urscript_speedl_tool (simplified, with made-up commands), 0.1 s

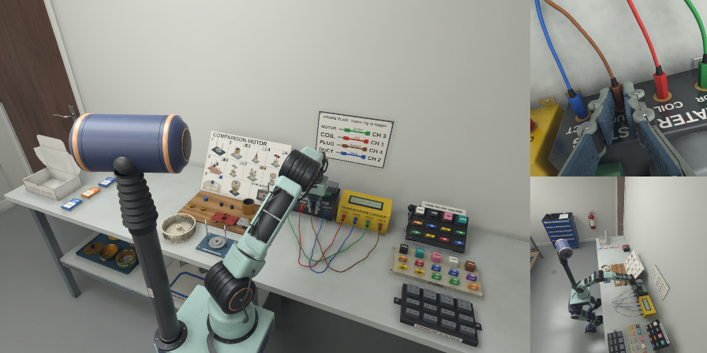R 213 848 1104, 8 98 21, -92 -1 38, 14. Base. Camera 909, 0 53 85, 100 0 0

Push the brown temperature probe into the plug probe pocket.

speedl(in_tool([0.004, 0.000, 0.001, 0.00, 0.00, 0.00]), a=5)
rq_move(255)
set_base([0.000, 0.000, 0.00])
